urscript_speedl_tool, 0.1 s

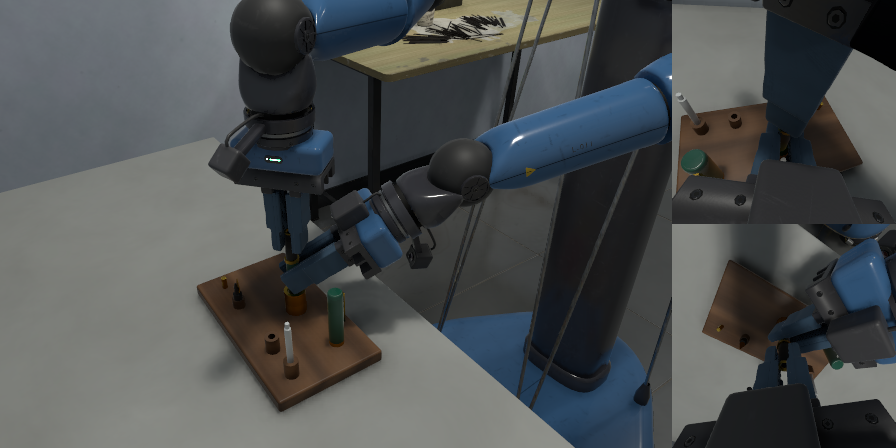R -61 351 521, 0 100 0, 96 0 -28, 12. L -59 404 522, -86 50 -14, -16 0 99, 13. Base. Camera 473, -2 54 84, 100 3 0

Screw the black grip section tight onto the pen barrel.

speedl(in_tool([0.000, 0.000, 0.000, 0.00, 0.00, 0.04]), a=5) # right
rq_move(189) # right
speedl(in_tool([0.000, 0.000, 0.000, 0.00, 0.00, 0.00]), a=5) # left
rq_move(157) # left
set_base([0.000, 0.000, 0.00])
